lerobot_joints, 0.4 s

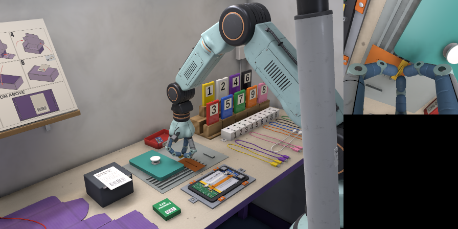R joints 1 31 98 1 41 -1, 497 -13 846, 1 0 -100, 100 -1 1, 12, tips 0 -15 132, 11 7 132, -11 7 131. Torso joints 230. Base. Camera -254 700 1426, 69 -62 -37, -68 -73 -5
{"j1.pos": 1.5, "j2.pos": 31.1, "j3.pos": 97.9, "j4.pos": 0.5, "j5.pos": 40.8, "j6.pos": -1.4, "grip.pos": 8, "thumb_x.pos": 0.0, "thumb_y.pos": -15.0, "thumb_z.pos": 132.1, "index_x.pos": 11.4, "index_y.pos": 7.2, "index_z.pos": 131.8, "middle_x.pos": -11.3, "middle_y.pos": 7.2, "middle_z.pos": 131.4, "t1.pos": 230.4, "forward.pos": 0.0, "left.pos": 0.0, "turn_left.pos": 0.0}

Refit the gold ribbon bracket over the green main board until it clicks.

{"j1.pos": -1.0, "j2.pos": 25.5, "j3.pos": 109.6, "j4.pos": -0.2, "j5.pos": 35.1, "j6.pos": -35.0, "grip.pos": 6, "thumb_x.pos": 0.0, "thumb_y.pos": -13.0, "thumb_z.pos": 131.1, "index_x.pos": 10.5, "index_y.pos": 6.1, "index_z.pos": 131.3, "middle_x.pos": -9.8, "middle_y.pos": 5.9, "middle_z.pos": 129.7, "t1.pos": 230.5, "forward.pos": 0.0, "left.pos": 0.0, "turn_left.pos": 0.0}
